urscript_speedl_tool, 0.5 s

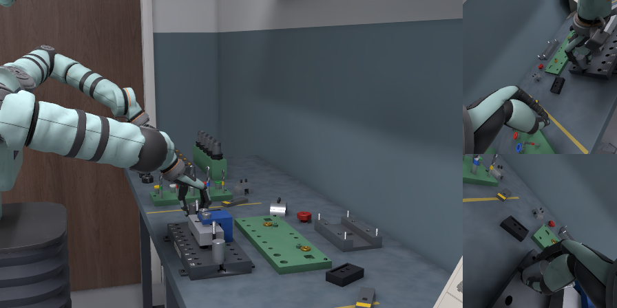R -100 438 1393, 0 100 0, 96 0 27, 20, tips 13 23 104, 20 55 105, 5 56 106. L -212 346 1568, 0 100 0, -100 0 -1, 0, tips 12 -34 104, 15 -43 105, 6 -37 57. Base. Camera 500, 0 20 98, 100 1 0

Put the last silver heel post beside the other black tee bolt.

speedl(in_tool([-0.004, -0.001, 0.004, 0.00, 0.00, 0.00]), a=5) # right
rq_move(236) # right
set_thumb([0.000, 0.000, 0.000]) # right
set_index([0.000, 0.000, 0.000]) # right
set_middle([0.000, 0.000, 0.000]) # right
speedl(in_tool([0.000, 0.000, 0.000, 0.00, 0.00, 0.00]), a=5) # left
rq_move(255) # left
set_thumb([0.000, 0.000, 0.000]) # left
set_index([0.000, 0.000, 0.000]) # left
set_middle([0.000, 0.000, 0.000]) # left
set_base([0.000, 0.000, 0.000])
